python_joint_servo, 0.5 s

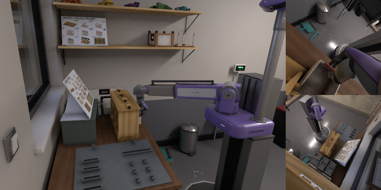R joints 42 82 183 -8 -93 136, 520 -449 94, 40 4 -91, -91 -4 -41, 15, tips 15 32 122, 24 62 123, 7 62 123, -8 29 68, -18 31 60. Torso joints 710. Base. Camera 919 976 757, -27 -91 -31, -96 27 3
arm.servo_j([0.730, 1.439, 0.183, -0.143, -1.617, 2.366])
arm.gripper.move(0.015)
arm.move_thumb(0.015, 0.032, 0.122)
arm.move_index(0.024, 0.062, 0.123)
arm.move_middle(0.007, 0.062, 0.123)
arm.move_ring(-0.008, 0.029, 0.068)
arm.move_little(-0.018, 0.031, 0.060)
torso.move(0.710)
base.move(0.000, 0.000, 0.000)

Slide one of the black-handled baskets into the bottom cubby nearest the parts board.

arm.servo_j([0.767, 1.445, 0.151, -0.028, -1.463, 2.319])
arm.move_thumb(0.015, 0.033, 0.122)
arm.move_middle(0.006, 0.062, 0.123)
arm.move_ring(-0.009, 0.031, 0.077)
arm.move_little(-0.018, 0.031, 0.070)
